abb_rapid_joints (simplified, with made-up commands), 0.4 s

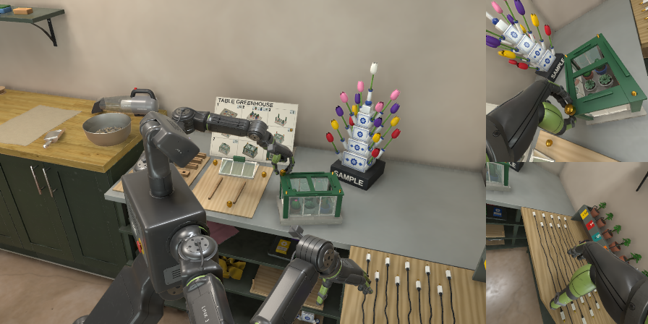R joints 90 105 -62 127 -88 78 -156, 333 -418 255, 0 0 -100, 100 0 0, 96, tips 15 -12 123, 21 106 124, 4 106 125, -13 107 122, -28 104 102. L joints 104 52 -103 98 74 -58 42, 569 235 166, 0 0 -100, -99 16 0, 26, tips 15 -27 124, 24 -68 125, 6 -68 125, -10 -40 63, -21 -40 57. Torso joints 368. Base. Camera -181 -924 1065, 38 76 -53, 89 -45 -1
T_ROB_R: MoveAbsJ [90.1,104.7,-62.2,126.6,-87.7,78.3,-156.2], v10, fine, tool0;
T_ROB_R: g_MoveTo 96.0;
T_ROB_R: Set_thumb [15.0,-12.1,123.1];
T_ROB_R: Set_index [21.1,105.7,124.2];
T_ROB_R: Set_middle [4.0,106.3,125.3];
T_ROB_R: Set_ring [-12.5,106.7,121.6];
T_ROB_R: Set_little [-28.1,104.4,102.2];
T_ROB_L: MoveAbsJ [103.9,52.1,-102.5,97.6,74.1,-58.2,42.4], v10, fine, tool0;
T_ROB_L: g_MoveTo 26.2;
T_ROB_L: Set_thumb [15.3,-26.5,123.9];
T_ROB_L: Set_index [24.4,-67.7,125.3];
T_ROB_L: Set_middle [6.2,-67.7,124.7];
T_ROB_L: Set_ring [-9.8,-40.5,63.2];
T_ROB_L: Set_little [-21.3,-39.7,57.2];
Set_torso [367.8];
Set_base [0.0,0.0,0.0];

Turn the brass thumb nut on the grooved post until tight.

T_ROB_R: Set_thumb [14.9,-12.0,123.1];
T_ROB_L: MoveAbsJ [105.3,39.4,-105.2,95.3,64.1,-86.0,95.2], v150, fine, tool0;
T_ROB_L: g_MoveTo 27.1;
T_ROB_L: Set_thumb [15.4,-26.3,123.9];
T_ROB_L: Set_index [23.4,-68.6,125.3];
T_ROB_L: Set_middle [6.1,-67.9,124.7];
T_ROB_L: Set_ring [-9.7,-40.3,66.0];
T_ROB_L: Set_little [-21.3,-39.1,59.6];
